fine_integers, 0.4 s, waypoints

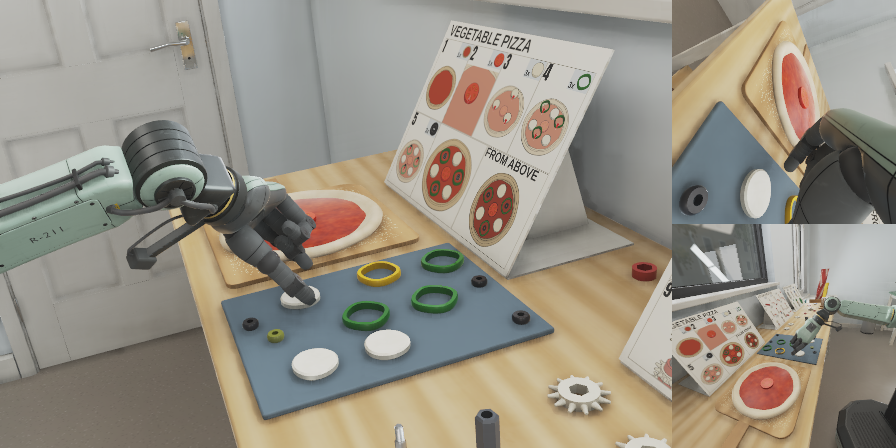R 557 -106 901, 44 -34 -83, 62 79 0, 46, tips 20 11 148, 19 99 148, 8 53 89, -13 49 79. Base. Camera 103 -758 1299, 57 72 -39, 74 -66 -12
55685,-10557,90131,8390,24328,-2484,4603,1958,1088,14765,1932,9950,14772,789,5251,8942,-1320,4855,7946,0,0,0

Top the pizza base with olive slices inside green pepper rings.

55320,-10971,87678,8396,24342,-2485,2407,2224,2689,12870,2239,8455,13036,791,5254,8923,-1318,4854,7956,-4,0,0
